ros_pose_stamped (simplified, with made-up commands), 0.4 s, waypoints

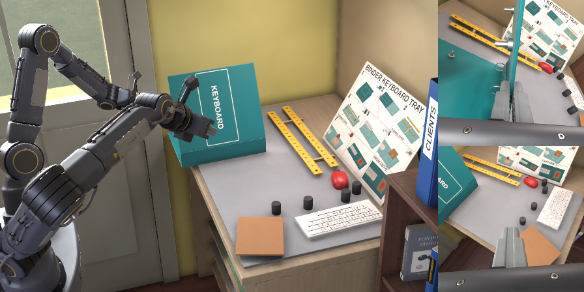R 552 -91 376, 64 45 -62, 57 -82 0, 0. L 550 401 200, 94 -15 -31, 0 -90 43, 3. Base. Camera 265 -1379 1111, 20 84 -51, 96 -26 -6
right_pose: {position: {x: 0.5523, y: -0.0911, z: 0.3755}, orientation: {x: -0.859, y: -0.270, z: -0.415, w: 0.130}}
right_gripper: {position: 0.0000}
left_pose: {position: {x: 0.5498, y: 0.4008, z: 0.1997}, orientation: {x: 0.799, y: 0.126, z: 0.559, w: 0.184}}
left_gripper: {position: 0.0034}
base: {forward: 0.0000, left: 0.0000, turn_left: 0.000}

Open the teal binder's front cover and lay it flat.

right_pose: {position: {x: 0.5521, y: -0.0914, z: 0.3756}, orientation: {x: -0.859, y: -0.270, z: -0.415, w: 0.130}}
left_pose: {position: {x: 0.5503, y: 0.3153, z: 0.2077}, orientation: {x: 0.817, y: 0.000, z: 0.577, w: 0.002}}
left_gripper: {position: 0.0000}
base: {forward: 0.0001, left: 0.0001, turn_left: 0.000}
